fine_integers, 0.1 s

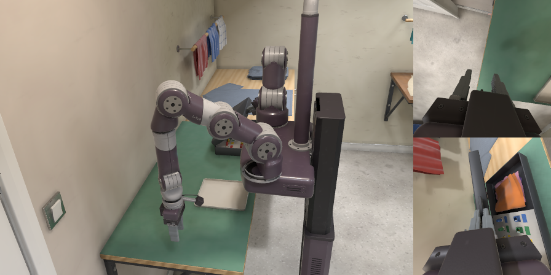R 219 -668 207, 69 -55 -47, -58 -2 -82, 8. L 337 300 160, -1 0 -100, 4 -100 0, 48. Base. Camera -45 1204 1040, 24 -85 -47, -97 -24 -6
21943,-66819,20667,-14875,20008,-14476,788,33697,30008,15997,31404,565,-95,4782,0,0,0

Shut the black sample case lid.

20808,-66767,18984,-13889,19482,-14776,512,33721,30022,15994,31408,565,-103,4782,5,-9,1
